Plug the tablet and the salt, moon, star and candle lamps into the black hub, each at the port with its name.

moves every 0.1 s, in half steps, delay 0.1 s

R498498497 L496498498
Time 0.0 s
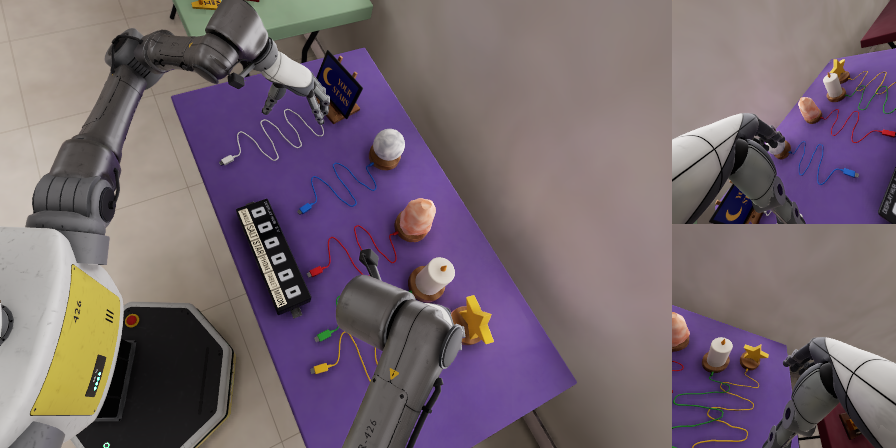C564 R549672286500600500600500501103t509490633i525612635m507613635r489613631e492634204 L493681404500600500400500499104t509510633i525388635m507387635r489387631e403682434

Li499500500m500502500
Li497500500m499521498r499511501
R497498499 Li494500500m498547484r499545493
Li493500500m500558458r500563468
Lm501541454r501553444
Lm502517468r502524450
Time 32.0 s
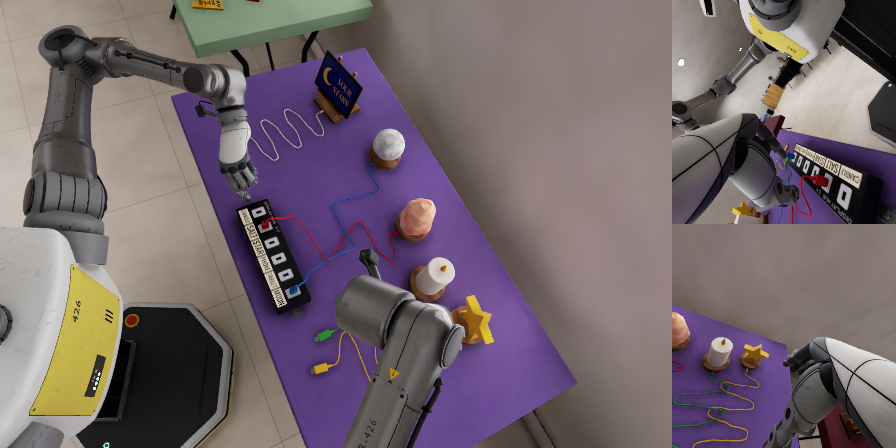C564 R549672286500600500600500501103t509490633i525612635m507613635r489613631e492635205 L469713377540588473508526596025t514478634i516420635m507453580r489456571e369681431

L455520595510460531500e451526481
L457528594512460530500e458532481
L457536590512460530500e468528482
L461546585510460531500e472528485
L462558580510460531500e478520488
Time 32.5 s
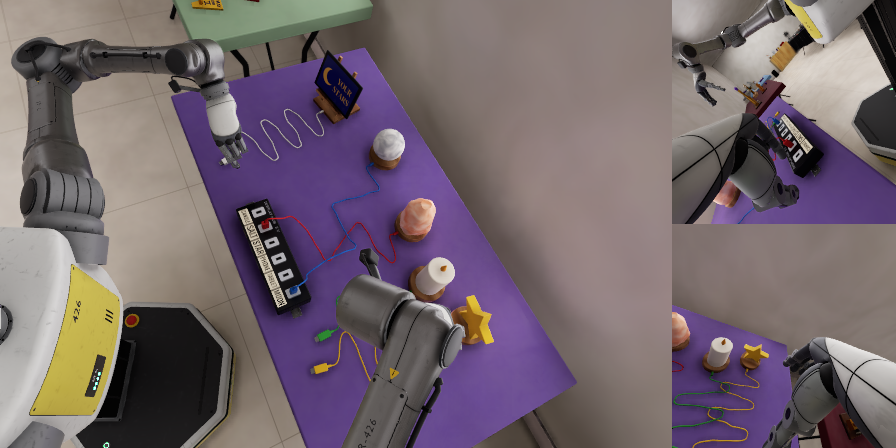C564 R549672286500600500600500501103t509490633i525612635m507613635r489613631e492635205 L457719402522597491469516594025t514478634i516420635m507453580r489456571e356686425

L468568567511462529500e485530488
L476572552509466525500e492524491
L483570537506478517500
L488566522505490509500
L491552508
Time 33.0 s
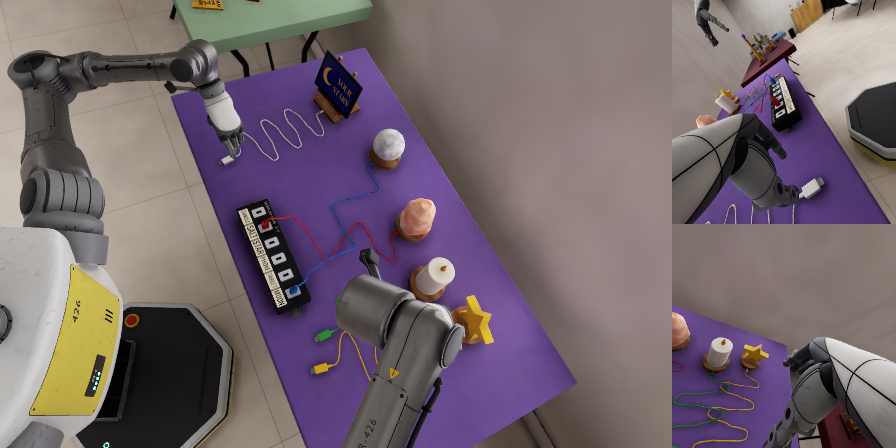C564 R549672286500600500600500501103t509490633i525612635m507613635r489613631e492634205 L449736418500600499441501581025t514478634i516420635m507453580r489456571e352692422

L495534503
L497518499
hold
hold
L499498498
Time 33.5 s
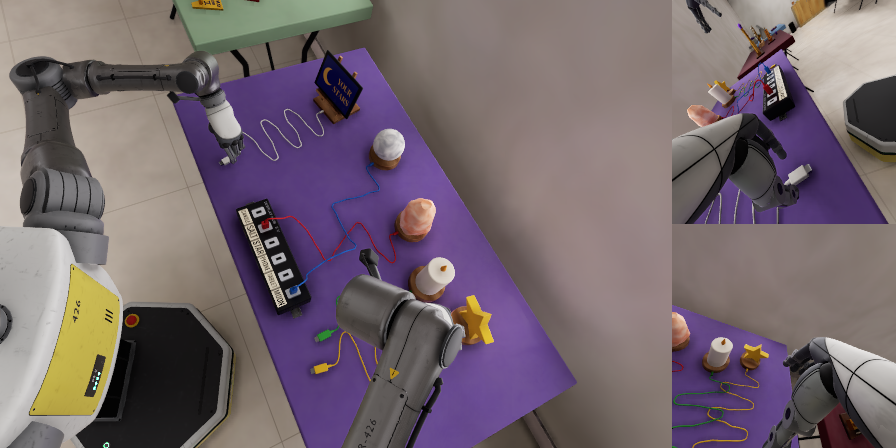C564 R549672286500600500600500501103t509490633i525612635m507613635r489613631e492635205 L448745419499600501440499580025t514478634i516420635m507453580r489456571e352695421

hold
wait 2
Le501466509
Le501426516
Le507406519
Le510402517
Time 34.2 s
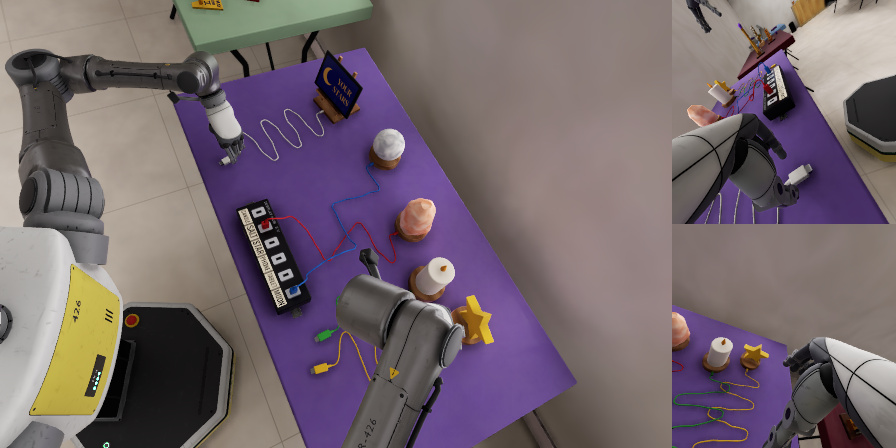C564 R549672286500600500600500501103t509490633i525612635m507613635r489613631e492635205 L448745419499600501440499580025t514478634i516420635m507453580r489456571e352688423

Le518408515
Le520420509
Le518442506
hold
hold
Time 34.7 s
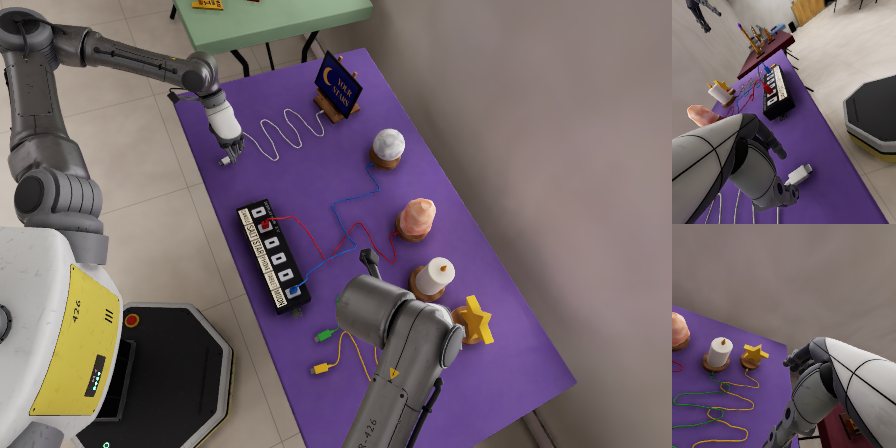C564 R549672286500600500600500501103t509490633i525612635m507613635r489613631e492635205 L448745419499600501440499580025t514478634i516420635m507453580r489456571e355667426

hold
hold
L496500498e497512499
L496506498t501496500i500503500e501522502
L497514499t501495500i500504500e498528501
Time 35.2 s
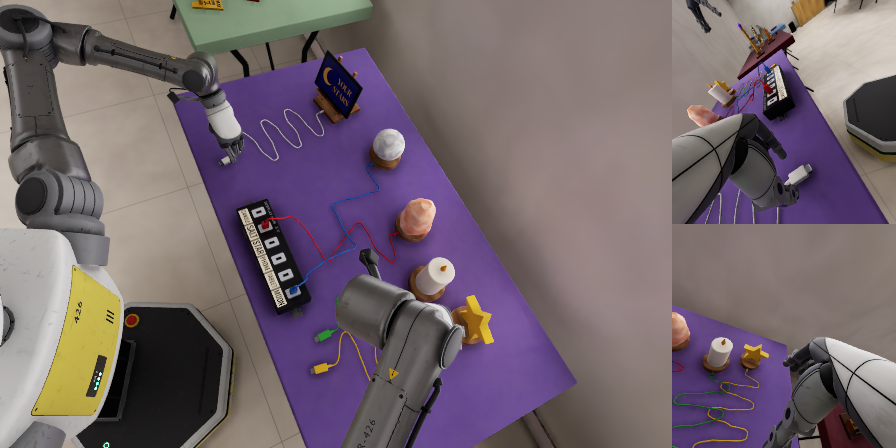C564 R549672286500600500600500501103t509490633i525612635m507613635r489613631e492635205 L448745419500600501440499580025t514478634i516420635m507453580r489456571e355667426

L499516498i500504500e501526502
L499520498499500498500t501496500i500504500e502526503
L498518497t501496500i500504500e500526500
L496516498t501496500i500504500e499528498
L496512498t501496500i500504500e499530498
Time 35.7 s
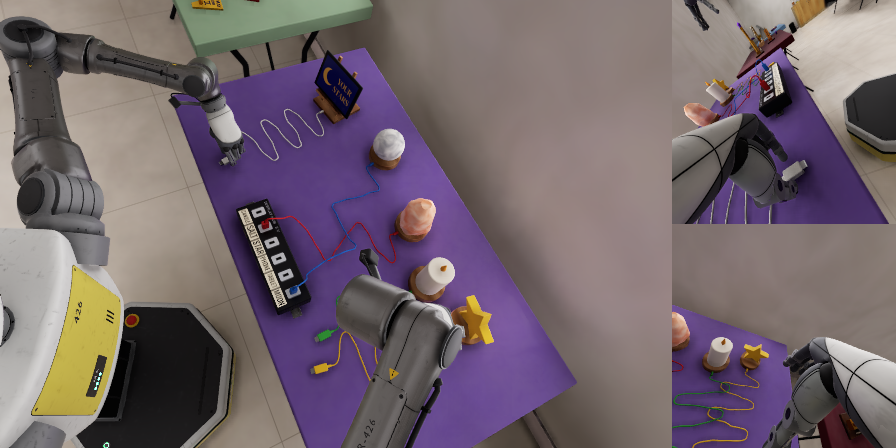C564 R549672286500600500600500501103t509490633i525612635m507613635r489613631e492636205 L448750419500600500440500580016t515472634i517425635m507453580r489456571e354674425

L499510498t501496500i500504500e500520500
Lt501496500i500504500e500516500
Li500504500
Lt501495500i500505500
L498504501499500503500t501495500i500505500
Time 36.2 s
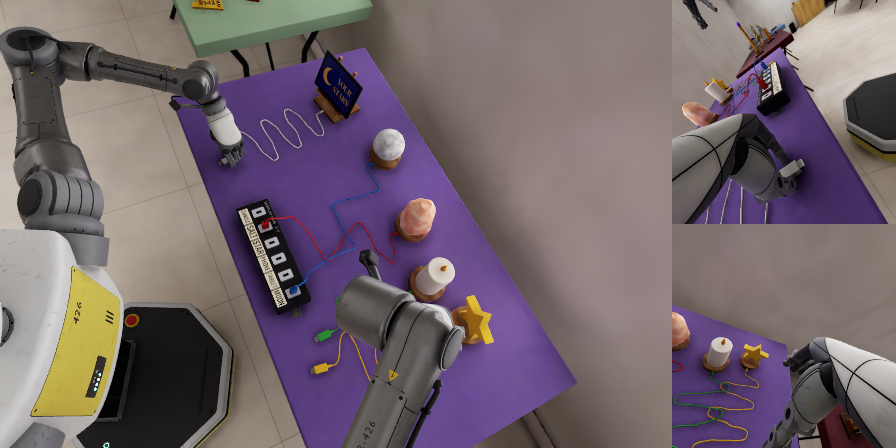C564 R549672286500600500600500501103t509490633i525612635m507613635r489613631e492635205 L448751419500600500440500580009t516467634i517430636m507453580r489456571e353679425

L499504503495500510500i500506500e521514508
L500504504486500520500t501496500i501507500e539526514
L504504507478500532500t500498500i500505499e559534520
L504506507471500541500t500494498i501508497m500500499r500500499e582518527
L506506506469500545500t501490496i502512495m500500496r500500497e598500529
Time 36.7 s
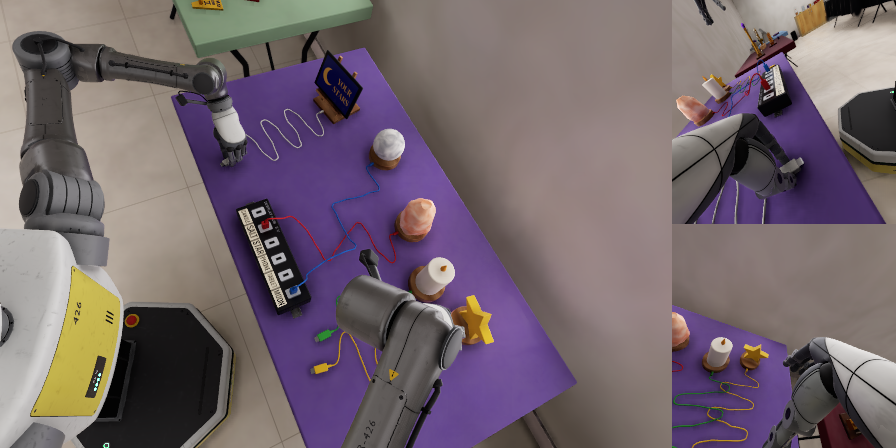C564 R549672286500600500600500501103t509490633i525612635m507613635r489613631e492635205 L448751419488599490441501580004t516463635i517432637m507453580r489456571e360683427

L505506504469500545500t501489496i502513495
L505506504469500545500t501489497m500500497r500500497
L503506505469500545500t501489497i502512497m500500497r500500497
L502506503471500541500t501490497i502512497m500500497r500500497
L501506502476500534500t501490497m500500497r500500497e568528503
